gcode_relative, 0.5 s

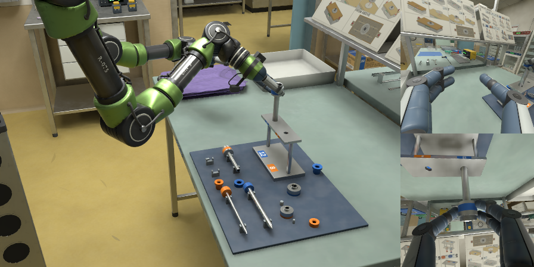R 658 -176 243, 73 -9 -68, 13 99 2, 27, tips 0 -23 145, 12 21 146, -12 22 146. L 733 101 242, 72 -70 0, -70 -72 0, 45, tips 0 32 145, 12 -31 146, -12 -31 146. Base. Camera -81 -1025 735, 43 75 -50, 86 -51 -2

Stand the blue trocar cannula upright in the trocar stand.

T1 G91 G1 X-1.2 Y0.4 Z-43.0 A-0.4 B-0.4 C0.0 S12.4
T2 G91 G1 X0.0 Y0.0 Z0.0 A0.0 B0.0 C0.0 S45.6
